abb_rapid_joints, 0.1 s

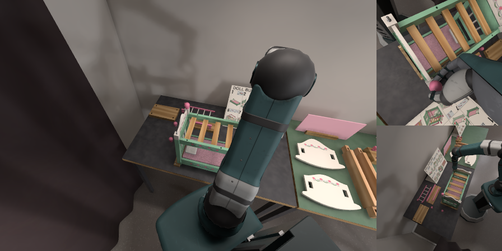R joints 52 20 103 57 -115, 318 -395 341, -28 -53 -80, 37 71 -60, 23, tips 15 29 124, 21 67 125, 4 67 125. Torso joints 727. Base. Camera 9 139 895, 57 -29 -77, -45 -89 0
MoveAbsJ [52.3,20.2,102.6,57.3,-115.0], vmax, fine, tool0;
g_MoveTo 23.1;
Set_thumb [14.8,28.8,124.3];
Set_index [21.5,66.5,125.3];
Set_middle [4.3,67.2,125.2];
Set_torso [727.4];
Set_base [0.0,0.0,0.0];

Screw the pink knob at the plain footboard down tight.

MoveAbsJ [53.0,23.3,97.9,58.9,-85.4], vmax, fine, tool0;
g_MoveTo 8.4;
Set_thumb [15.7,39.7,121.3];
Set_index [21.1,59.0,123.3];
Set_middle [4.7,61.7,123.6];
